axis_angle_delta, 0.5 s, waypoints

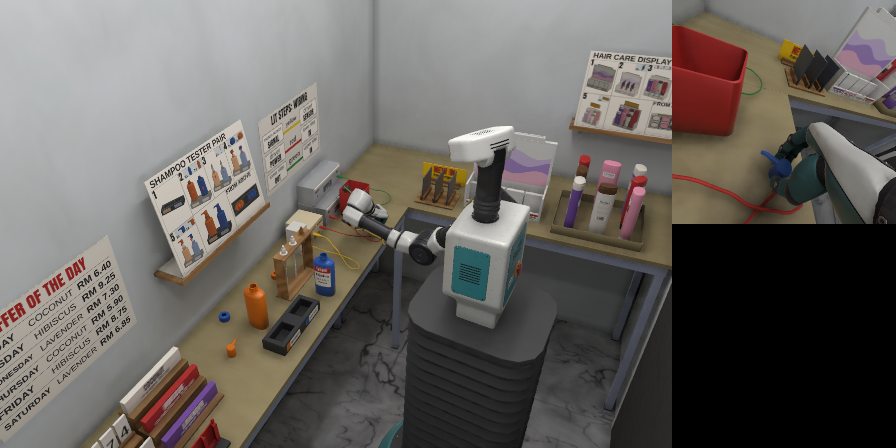R 541 -403 37, 19 -7 -98, -37 -93 0, 20, tips 16 27 124, 24 61 126, 6 63 125, -10 43 56, -22 41 51. Base. Camera -293 1160 1264, 45 -69 -57, -85 -52 -4

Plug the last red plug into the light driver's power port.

position: -0.1 0.0 -0.9; rotation: 0.08 0.02 -1.00 1.4; gripper: 0.5; thumb: 0.1 0.9 -0.2; index: -0.1 -0.5 -0.2; middle: 0.1 -0.5 -0.2; ring: 0.0 0.0 0.0; little: 0.0 0.0 0.0
base: 0.0 0.0 0.0
